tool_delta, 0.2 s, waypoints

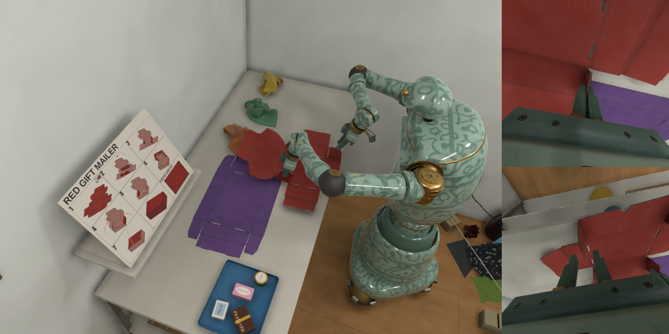R 402 1196 1215, -38 92 12, -30 0 -95, 28. L 146 1232 1073, -20 98 6, -28 0 -96, 2. Base. Camera 1296, 0 74 67, 100 0 0

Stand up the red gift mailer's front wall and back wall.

R517494531500500500500 L499500500500500500498 B500500500
